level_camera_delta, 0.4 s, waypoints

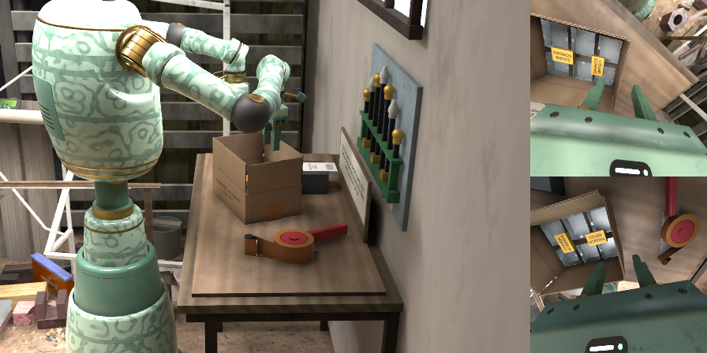R 31 632 1785, 0 100 1, 42 1 -91, 48. L -84 633 2016, 0 100 0, -43 0 90, 47. Base. Camera 1693, 1 38 92, 100 -2 0

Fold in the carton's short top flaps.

R499500500500500500500 L499500500500500500500 B500498512
